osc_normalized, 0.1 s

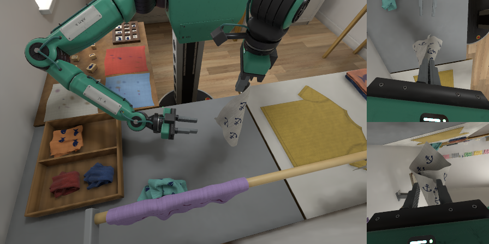R 520 -150 160, 26 96 -10, -96 26 -1, 37. L 545 -44 377, -1 0 -100, -92 39 1, 2. Base. Camera 826 -283 719, -50 15 -85, 24 97 3

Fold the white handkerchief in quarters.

[0.000, 0.000, 0.000, 0.000, 0.000, 0.000, 0.33, 0.000, 0.000, 0.000, 0.000, 0.000, 0.000, 1.00, 0.000, 0.000, 0.000]
